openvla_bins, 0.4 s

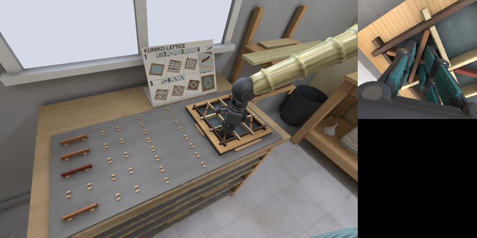R 213 57 756, -8 69 72, 32 -66 68, 17. Base. Camera 621, 8 -69 -72

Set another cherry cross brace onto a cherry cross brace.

128 125 125 128 128 128 42 128 128 128
